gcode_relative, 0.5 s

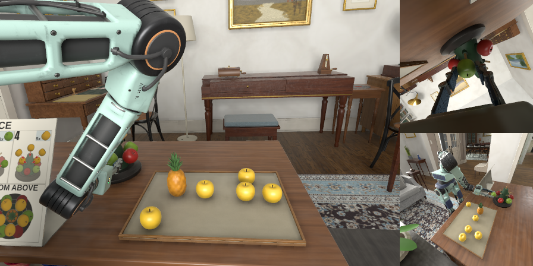R 574 31 94, 96 20 -19, -15 95 26, 50. Base. Camera -77 -361 417, 93 14 -33, 14 -99 -5

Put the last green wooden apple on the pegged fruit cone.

G91 G1 X2.7 Y3.8 Z-0.9 A0.1 B-0.1 C-0.1 S42.6
